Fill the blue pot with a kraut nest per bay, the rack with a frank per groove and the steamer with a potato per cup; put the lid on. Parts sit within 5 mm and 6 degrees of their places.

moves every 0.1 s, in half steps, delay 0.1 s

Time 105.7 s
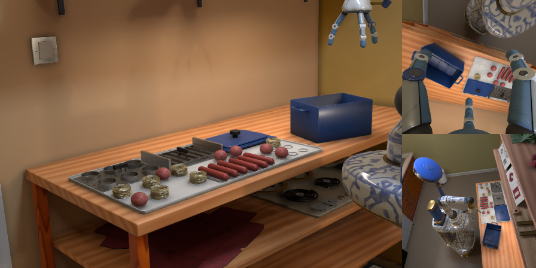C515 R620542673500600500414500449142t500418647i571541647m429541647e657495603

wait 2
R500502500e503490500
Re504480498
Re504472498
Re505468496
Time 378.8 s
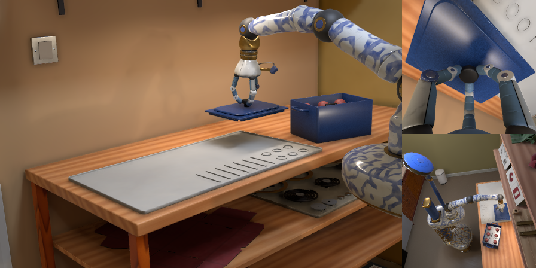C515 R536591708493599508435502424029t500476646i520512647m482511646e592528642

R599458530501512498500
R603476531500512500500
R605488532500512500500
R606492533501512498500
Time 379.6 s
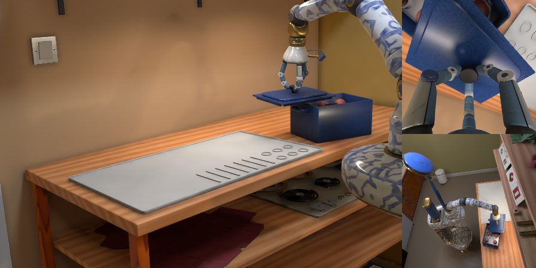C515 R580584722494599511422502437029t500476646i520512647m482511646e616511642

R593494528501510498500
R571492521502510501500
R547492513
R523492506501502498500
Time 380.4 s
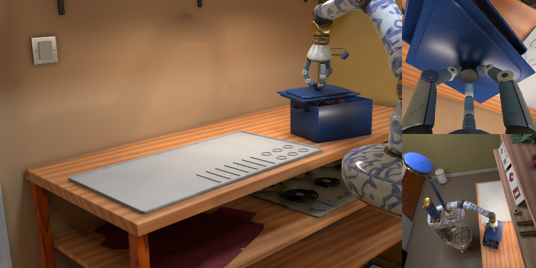C515 R600584729496599512417503444029t500476646i520512647m482511646e625510644

hold
hold
R500492497
hold
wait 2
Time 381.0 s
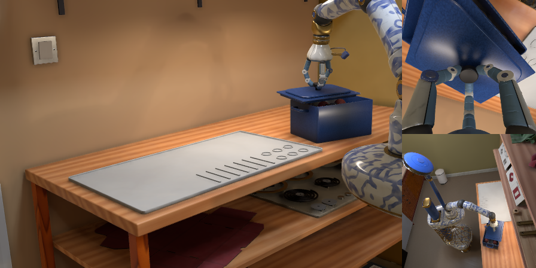C515 R600583728496599512417503444029t500476646i520512647m482511646e625510644

R520496499498500499500i468479477m529480478
R539498500497500498500
R553498501494500498500
R553500501494500498500
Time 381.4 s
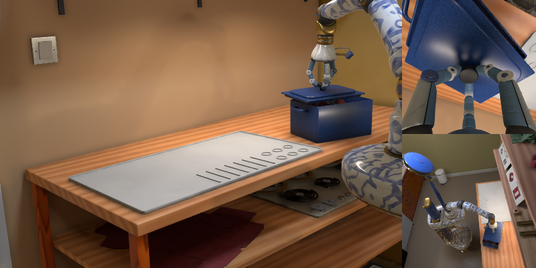C515 R605584729497599510417503444029t500476646i520512647m482510646e627510644

R533510501495500497500
R513518499
R501518498
R501512498
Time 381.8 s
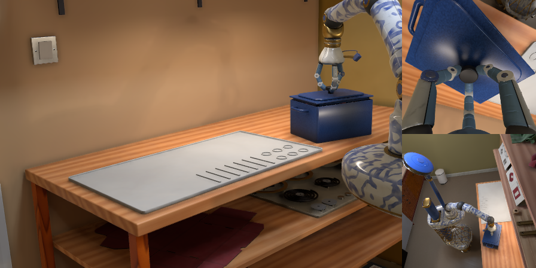C515 R611588729498600507417502444029t500476646i520512647m482510646e630512646

R501504498
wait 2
R501500498t500514494i483488491m516489491
Rt500499500i499500500m501500500
Ri501500500m499500500
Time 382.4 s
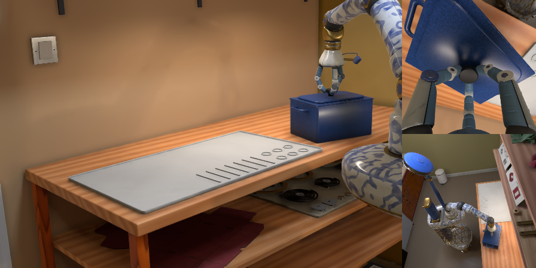C515 R612589729498600507417503444030t500476646i520512647m482510646e630512646

R500500500t500499500i501501500m499501500
Rt500499500i501501500m499501500
Rt500498500i502501500m498501500
Rt500494499i506503499m493504499
Rm494504500
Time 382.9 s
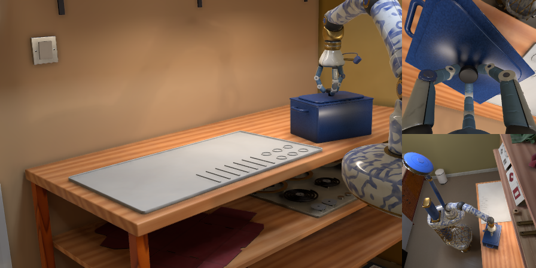C515 R612589729498600507417503444037t500472647i523514647m478512647e630512646

Rt500498500i503502500
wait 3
R500498500
hold
hold
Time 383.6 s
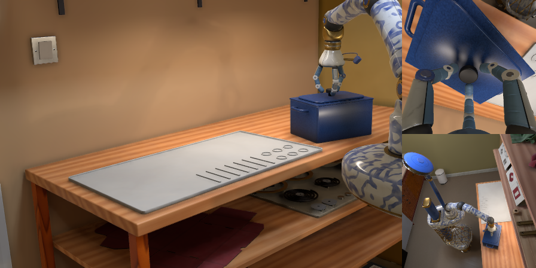C515 R612589729498600507417503444046t500469647i527516647m473516647e630512646

hold
R501478498
R505458493
R526456474502500504500
R547464450503500507500
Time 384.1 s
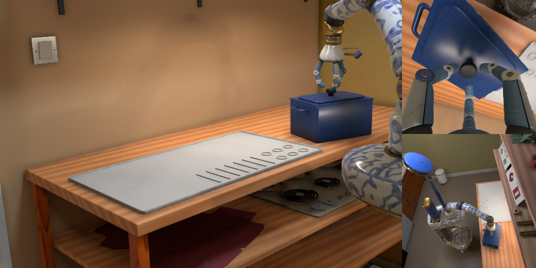C515 R612584727498600508418503443046t500469647i527516647m473516647e630511645

R565474431505500511500
R574486422506500512500
R575490421506500509500
R572492426504500508500
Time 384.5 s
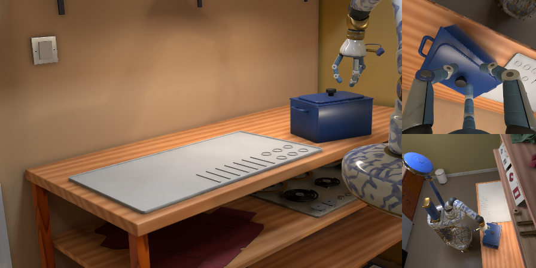C515 R627579713491599513418499443046t500469647i527516647m473516647e639496630

R556494441503500507500
R535496464501500506500
R515498481
hold
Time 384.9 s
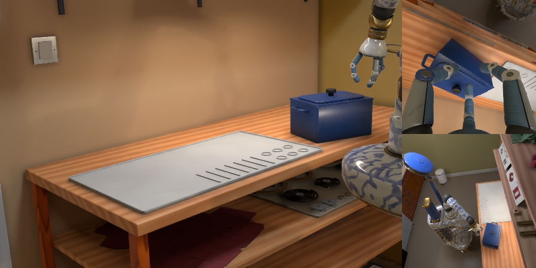C515 R637578701486598516418497444046t500469647i527516647m473516647e644489616

hold
hold
hold
hold
R500502503
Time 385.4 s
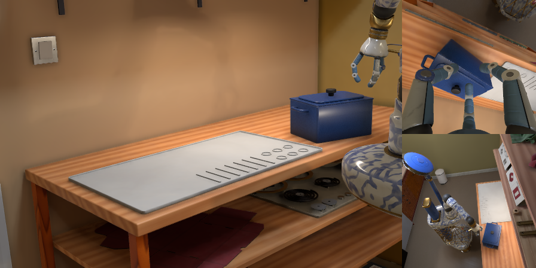C515 R637578701486598515418497443046t500469647i527516647m473516647e644489616

hold
hold
hold
hold
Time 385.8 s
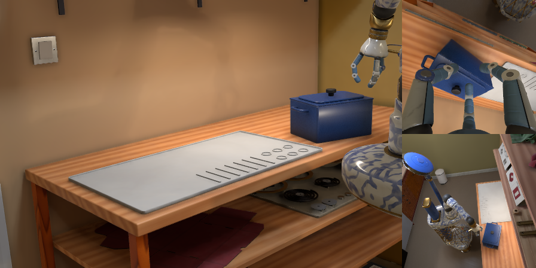C515 R637578701486598515418497443046t500469647i527516647m473516647e644489616

hold
hold
hold
hold
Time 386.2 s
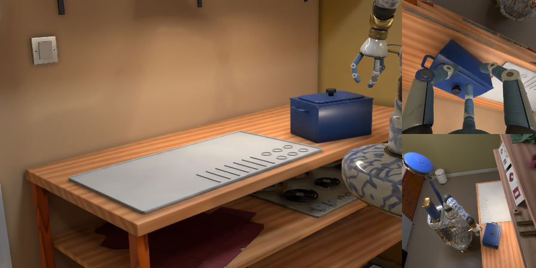C515 R637578701486598515418497443046t500469647i527516647m473516647e644489616

hold
hold
hold
hold
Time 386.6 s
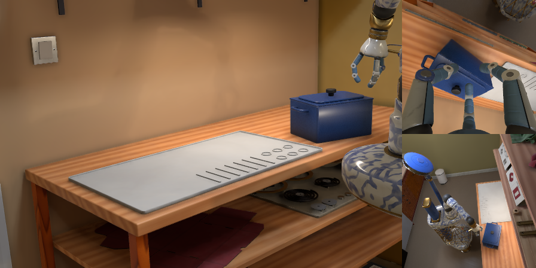C515 R637578701486598515418497443046t500469647i527516647m473516647e644489616

done
